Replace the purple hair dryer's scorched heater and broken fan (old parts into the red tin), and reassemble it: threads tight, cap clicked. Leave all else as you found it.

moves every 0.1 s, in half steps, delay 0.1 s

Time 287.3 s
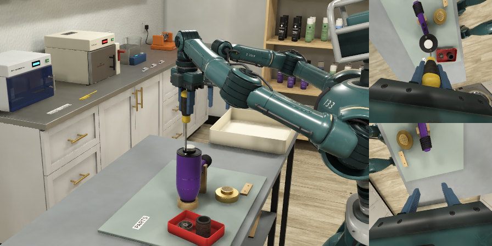C520 R530634667500600500407500538055e599597690 L499617597500600500567500426029e531578531

L500500500500398500500
L503500501500396500500e508486498
L502500499500396500500
L502498499500398500500
L503498501500398500500
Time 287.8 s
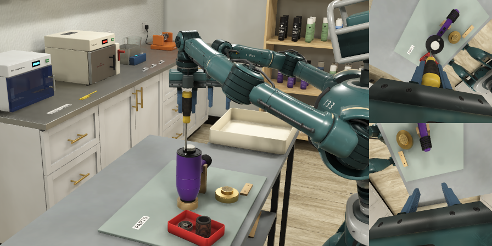C520 R530634667500600500407500538055e599597690 L499617596500600500599500514029e533575530

L501500502500404500500
L501504502500440500500
L500508500
L499512498500500500500
L499512498500506500500
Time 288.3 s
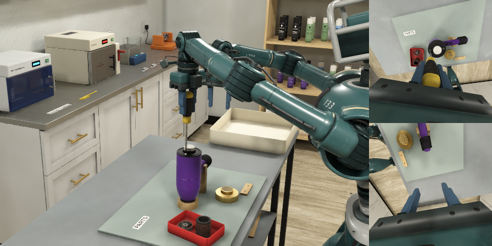C520 R530634667500600500407500538055e599597690 L500617597500600500570500571029e533574531

hold
hold
L498508501500502500500
hold
L500508500500508500500
L498508501500546500500
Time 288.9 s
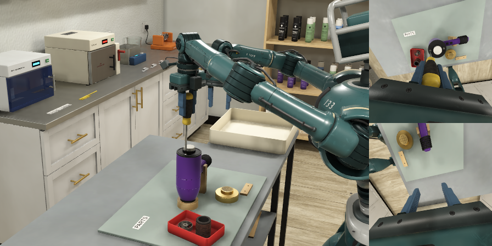C520 R530634667500600500407500538055e599597690 L499618596500600500572500569029e533574530

L498508501500586500500
L498508501500604500500
L498508501500608500500
L498508501500608500500
L498508501499606498500e497508499
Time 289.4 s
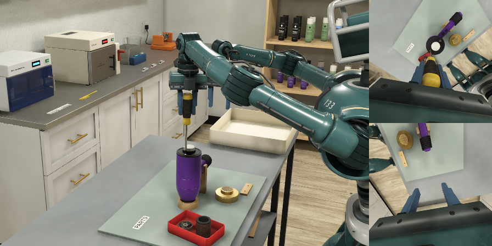C520 R530634667500600500407500538055e599597690 L499618596499600500600501504029e532576530

L496508502499602498500
L496508502500594500500
L498508501500586500500
L498508501500580500500
L499508503500576500500
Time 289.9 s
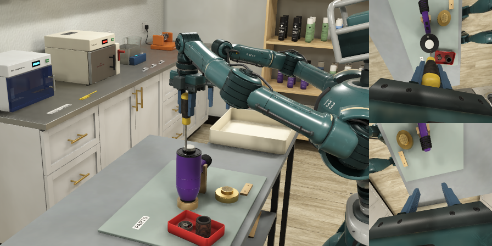C520 R530634667500600500407500538055e599597690 L499618596499600500565500424029e531578530

L499508503500576500500
L499508503499576498500
L499508503499574498500
L499508503500558500500
L501508502500540500500
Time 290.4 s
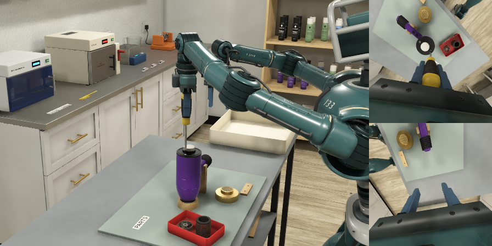C520 R530634667500600500407500538055e599597690 L499618597500600500503500400029e531580531

L500508500502530499500
L498508501501528497500
L498500501500498500500
hold
hold
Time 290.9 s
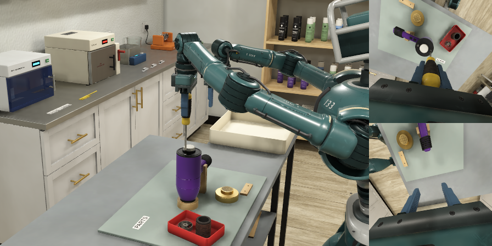C520 R530634667500600500407500538055e599597690 L499618597500600500483500401029e530581531

hold
hold
L500488500500484500500
L500476500500462500500
L500470500500434500500
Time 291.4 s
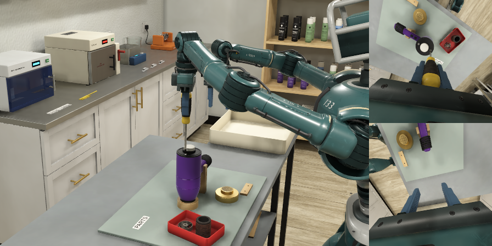C520 R530634667500600500407500538055e599597690 L499617597500600500494500400029e531580531

L500472500500416500500
L500478500500422500500
L502486499500436500500
L503490501500450500500
L502492504500458500500
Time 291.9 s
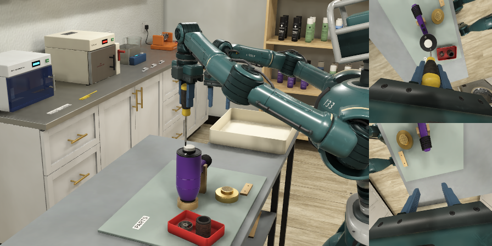C520 R530634667500600500407500538055e599597690 L499611597500600500557500418029e533576533

L502496504500460500500
L502498504500460500500
L502496504500458500500
L503496505500450500500
L505498509500436500500
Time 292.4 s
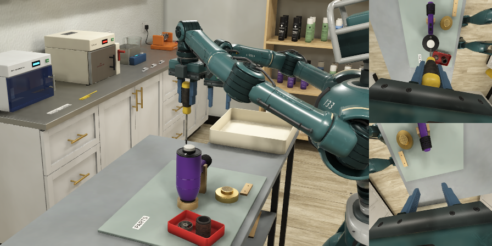C520 R530634667500600500407500538055e599597690 L499610598500600500585500447029e534575534

L506498511500422500500
L508498514501406502500
L509498516501394502500
L509498516500390500500
L509498516502390499500e512488514
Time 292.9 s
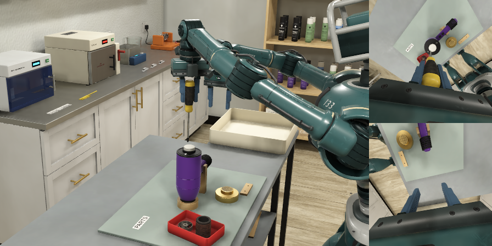C520 R530634667500600500407500538055e599597690 L501609601500600500596500528029e535574537

L509500516500388500500e513486516
L507500517500388500500
L507500517501388502500
L507500517500388500500
L507500517500388500500
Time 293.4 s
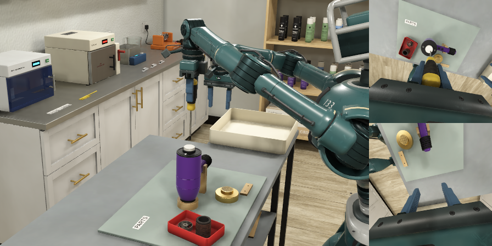C520 R530634667500600500407500538055e599597690 L503609606500600500523500597029e539571541

L507502517500390500500
L506502515500392500500
L503500514500400500500
L503500510500428500500
L504500507500456500500
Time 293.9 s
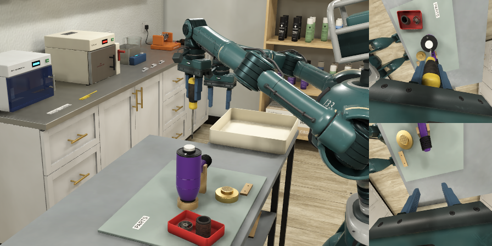C520 R530634667500600500407500538055e599597690 L505610610500600500432500573029e542571546

L502500504500476500500
L501500502500488500500
L500500500
L500500500500498500500
hold
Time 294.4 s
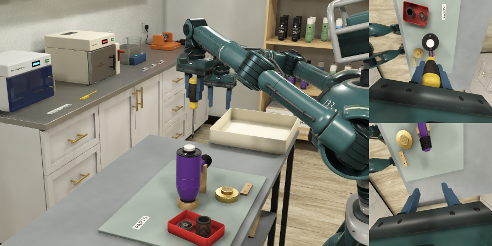C520 R530634667500600500407500538055e599597690 L505610611500600500421500561029e542571547

hold
L499524498500494500500
L499544498502488499500
L497542499502490499500
L497526499500504500500
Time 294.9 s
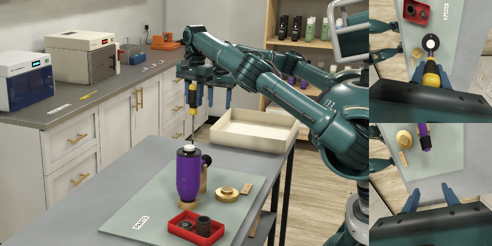C520 R530634667500600500407500538055e599597690 L505616611501600501417500556029e540572545

L500512500500546500500
L502508499500586500500
L500506500500606500500
L500506500500610500500
L500506500500612500500
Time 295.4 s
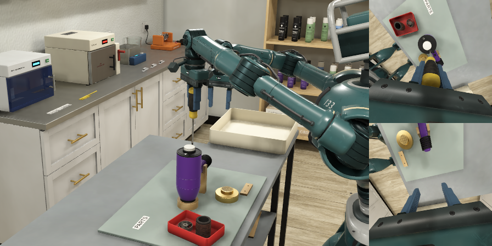C520 R530634667500600500407500538055e599597690 L505617610501600501466500594029e538574544

L499506498500612500500
L499506498500612500500
L499506498500610500500
L500506500498610501500
L498506501497612499500e502504504
